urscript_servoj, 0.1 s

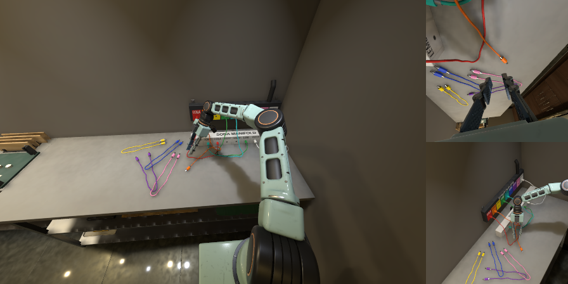R joints 20 76 64 65 -32 68 -88, 596 226 133, -22 48 -85, -91 -42 0, 30. Torso joints 416. Base. Head -4 44. Camera 2 129 756, 72 -5 -69, -7 -100 0
servoj([0.3511, 1.3336, 1.1096, 1.1402, -0.5627, 1.1945, -1.5334])
rq_move(200)
set_torso([0.416])
set_base([0.000, 0.000, 0.0000])
set_head([-0.0690, 0.7671])

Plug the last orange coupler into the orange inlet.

servoj([0.2939, 1.3668, 1.1045, 1.0884, -0.5935, 1.2736, -1.6611])
set_head([-0.0661, 0.7694])
